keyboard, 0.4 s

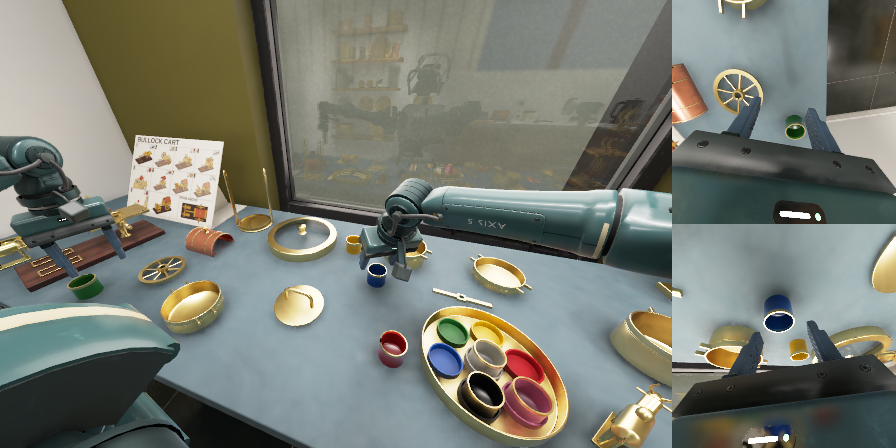R 97 342 403, -9 91 40, -98 0 -22, 62. L -486 298 353, 1 100 -1, -66 0 -75, 62. Base. Camera 415, 0 51 86, 100 0 0

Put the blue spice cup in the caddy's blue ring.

L> a81 f30 w23 q5
